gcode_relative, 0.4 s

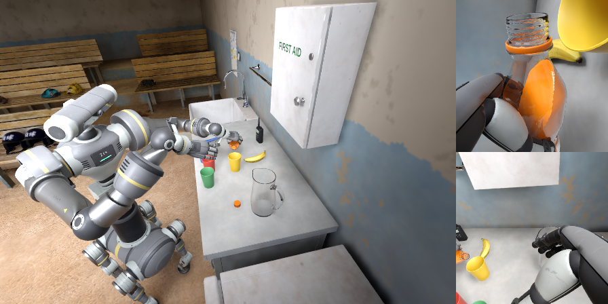R 517 211 375, -44 55 -72, 84 54 -10, 81, tips 13 -10 103, 18 89 104, 3 90 105, -11 90 102, -24 88 86. L 367 653 105, -28 49 -83, -86 -51 -1, 48, tips 13 -7 105, 18 -68 105, 3 -67 105, -10 -62 102, -23 -73 92. Camera 993 -264 820, -49 66 -57, 83 56 -7

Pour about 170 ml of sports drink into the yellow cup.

T2 G91 G1 X-1.0 Y2.5 Z6.7 A5.9 B3.4 C0.2 S32.7
T2 M100 (thumb) 2.8 -4.2 -2.1
T2 M100 (index) 0.3 2.3 -0.9
T2 M100 (middle) 0.1 2.5 -0.7
T2 M100 (ring) -0.4 -1.4 0.7
